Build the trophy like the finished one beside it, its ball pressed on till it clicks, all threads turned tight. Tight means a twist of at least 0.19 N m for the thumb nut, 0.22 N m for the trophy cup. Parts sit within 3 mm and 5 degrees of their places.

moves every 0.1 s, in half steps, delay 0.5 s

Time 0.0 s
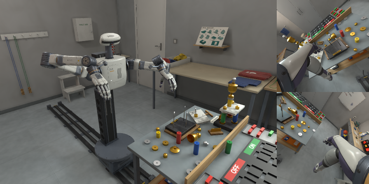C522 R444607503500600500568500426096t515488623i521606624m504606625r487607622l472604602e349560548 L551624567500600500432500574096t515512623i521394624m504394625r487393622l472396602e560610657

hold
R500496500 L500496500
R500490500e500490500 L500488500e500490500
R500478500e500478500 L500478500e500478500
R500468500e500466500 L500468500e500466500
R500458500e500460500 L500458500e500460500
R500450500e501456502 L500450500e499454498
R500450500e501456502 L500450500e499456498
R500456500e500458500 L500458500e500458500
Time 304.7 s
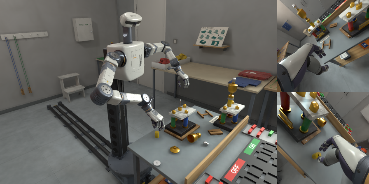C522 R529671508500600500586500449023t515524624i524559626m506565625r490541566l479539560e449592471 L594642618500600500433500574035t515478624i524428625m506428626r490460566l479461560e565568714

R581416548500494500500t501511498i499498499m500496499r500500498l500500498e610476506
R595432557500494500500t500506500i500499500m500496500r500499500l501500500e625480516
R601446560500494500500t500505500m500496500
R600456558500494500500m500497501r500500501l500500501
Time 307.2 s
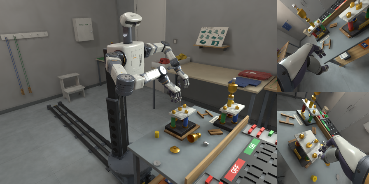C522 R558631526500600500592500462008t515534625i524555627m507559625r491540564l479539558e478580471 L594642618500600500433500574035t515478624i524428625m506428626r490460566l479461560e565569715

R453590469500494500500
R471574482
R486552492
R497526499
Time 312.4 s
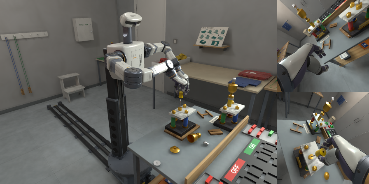C522 R571622534500600500598499483022t515528624i523565625m506565625r490543556l478542551e492572475 L594642618500600500433500574035t515478624i524428625m506428626r490460566l479461560e565568714

R499554498
R500566500e498532504
R500562500t500513497e498528504
R500542500t500515496i499491498m500494498e497522502
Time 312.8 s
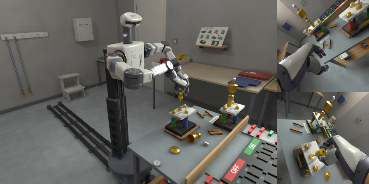C522 R571625534501600499598499483022t515528624i523565625m506565625r490543556l478542551e491574475 L594642618500600500433500574035t515478624i524428625m506428626r490460566l479461560e565568714

R498522501t500513496i499492498m501495498e499512503
hold
hold
hold
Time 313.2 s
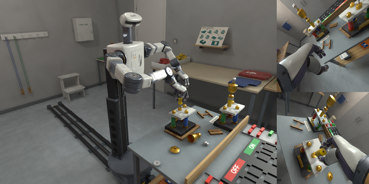C522 R571634534501600499598499483021t515528624i523566625m506565624r490543556l478542551e491580476 L594642618500600500433500574035t515478624i524428625m506428626r490460566l479461560e565569714

R500500500
Rt501509498i499494499m500496499
Rt500503500i500498500m500499500
Rt500499500i500501500m500501500
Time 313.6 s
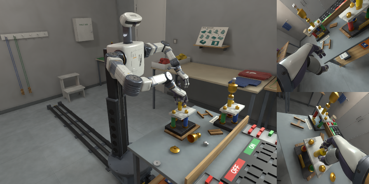C522 R571642534501600499598499483021t514529624i523566625m507565625r490543556l478542551e490583476 L594642618500600500433500574035t515478624i524428625m506428626r490460566l479461560e565568714

Rt500497500i500503500m500503500
R500496500t500495500i500505500m500505500
R498478497t501493500i500508500m500508500r500500503l500498504
R494458490500502500500i500505500m500506500r500499504l500499503
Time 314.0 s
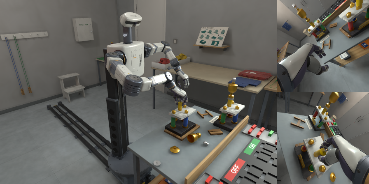C522 R571642534501600499598499483022t514529624i523566625m507565625r490543556l478542551e490583476 L594642618500600500433500574035t515478624i524428625m506428626r490460566l479461560e565568714

R480452465500506500500t501491500i500509500m500509500r500498507l501498506
R464462437500512500500t500493500r500499504l500500503
R452490412500516500500r500501503l500500503e417480467
R445518400501518502500r500500502l500500502
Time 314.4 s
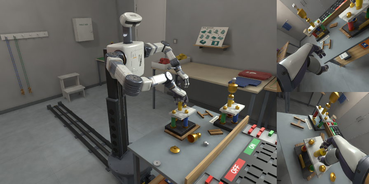C522 R571642534501600499598499483026t514526624i524568625m507567625r490543556l478542551e490583476 L594642618500600500433500574035t515478624i524428625m506428626r490460566l479461560e565568714

R443538401501516502500m499501500r500500502
R445548404500516500500
R448552405500516500500r500499501l500500501
R447554404500518500500r500499501e420500497
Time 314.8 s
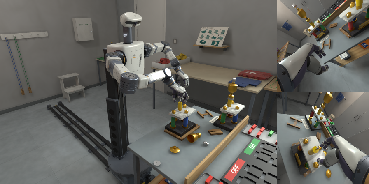C522 R567633527501600499598499478047t515516624i524578626m507578625r490541562l478540556e484578472 L594642618500600500433500574035t515478624i524428625m506428626r490460566l479461560e565568714

R446552406500518500500e427498500
R445552404500516500500r500500501l501499501e433498504
R447552404500516500500r500500501e441500506
R447552404500516500500e448496506
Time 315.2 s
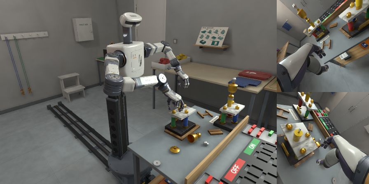C522 R557638508501600499595499468050t515514624i524580626m506580625r490541564l478540558e463578467 L594642618500600500433500574035t515478624i524428625m506428626r490460566l479461560e565569715

R446552406500516500500
R446552406500518500500
R448554405498518501500
R450556409498516501500
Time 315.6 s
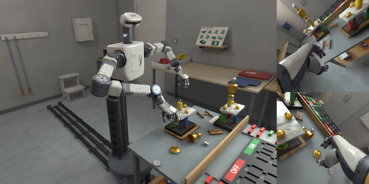C522 R544651485501600500589499455051t515514624i524580626m506580625r490540565l478540559e447578467 L594642618500600500433500574035t515478624i524428625m506428626r490460566l479461560e565569714

R454556416500514500500
R462552430500512500500
R473544453500508500500
R485534474500506500500
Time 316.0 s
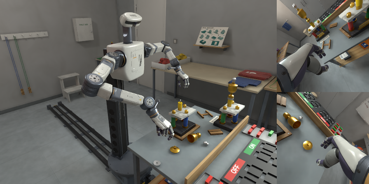C522 R533662465501600500583500444051t515514624i524580626m506580625r490540566l479539560e437578469 L594642618500600500433500574035t515478624i524428625m506428626r490460566l479461560e565568714

R494520490
hold
hold
hold
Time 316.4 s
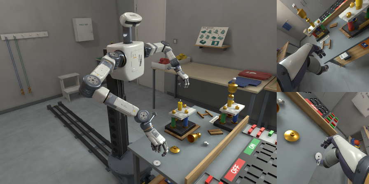C522 R524672449500600500577500436051t515514624i524580626m506580625r490540566l479539560e435580470 L594642618500600500433500574035t515478624i524428625m506428626r490460566l479461560e565568714

R500520500
R500538500
R502546499500498500500e521518500
R502538499t500505500i500495500m500495500
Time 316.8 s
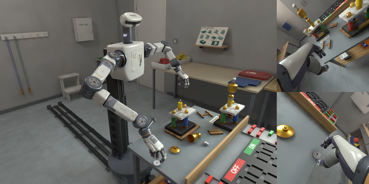C522 R521679444500600500575500434051t515514624i524580626m506580625r490540566l479539560e436582470 L594642618500600500433500574035t515478624i524428625m506428626r490460566l479461560e565568714

R502524499
R500514500t500505500i500495500
R500504500t500504500i500494500m500495500
Rt500504500i500495500
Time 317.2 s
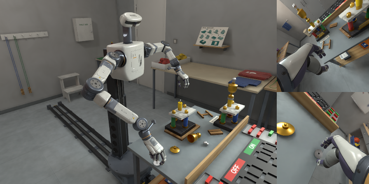C522 R521684444500600500575500434051t515514624i524580626m506580625r490540566l479539560e437584470 L594642618500600500433500574035t515478624i524428625m506428626r490460566l479461560e565568714

Rt500504500i500494500m500496500
Rt500504500i500494500m500496500
Rt500499500i500499500m500496500
Rm500496500
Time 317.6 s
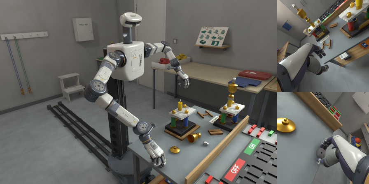C522 R521689443500600500576500434041t515519624i524575626m506575625r490540566l479539560e440587470 L594642618500600500433500574035t515478624i524428625m506428626r490460566l479461560e565569714

Rt500504499i499496499m501500500
Rt501511498i499493499m500498499r500500498l500500499
Rt501514498i499493499m500498499r500500497l500500497
Rt501512498m500496499l501500497
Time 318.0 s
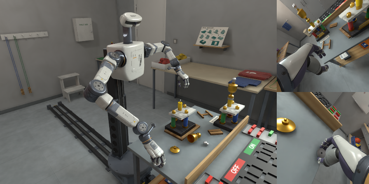C522 R521688443500600500576500434034t515521625i524570626m506570625r490540566l479539560e440587470 L594642618500600500433500574035t515478624i524428625m506428626r490460566l479461560e565569714

Ri499493498r500500497
R498502501m500495498r500500497l501501497
Rt501511498
Rr500500497
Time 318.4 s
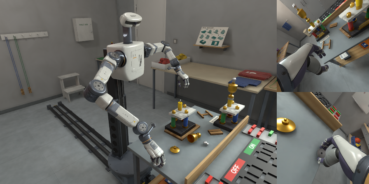C522 R521688443500600500575500434032t515521624i524568626m506569625r490540565l479539559e440587470 L594642618500600500433500574035t515478624i524428625m506428626r490460566l479461560e565569714

R500486500t501512498r500500497l500500498
R500462500l500500498
R505430504t501513498r500501497l500500498
R507402512t501513497l500501498
